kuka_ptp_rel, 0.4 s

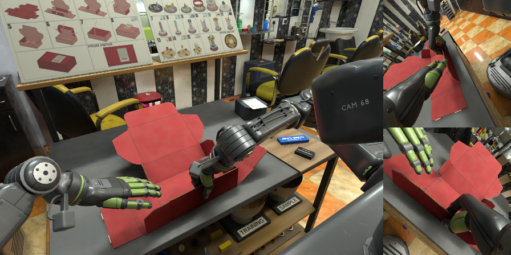R joints 102 20 -89 119 70 -88 90, 395 16 900, -9 0 -100, 98 18 -9, 0, tips 15 40 124, 19 53 124, 5 51 124, -12 49 121, -28 51 110. L joints 111 71 -102 109 129 -67 -50, 402 236 926, 2 -7 -100, -14 99 -7, 29, tips 56 -104 74, 27 -143 97, 5 -153 102, -18 -144 97, -40 -123 85. Torso joints 285. Base. Camera 11 252 1366, 77 -41 -49, -49 -87 -3

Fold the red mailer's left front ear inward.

R: GRIP(0.5)
R: SET_ring({ring_x -0.8, ring_y 0.9, ring_z 0.6})
L: PTP_REL {A1 -0.02, A2 14.21, A3 3.12, A4 14.40, A5 -0.21, A6 -4.91, A7 -1.27}
L: GRIP(29.6)
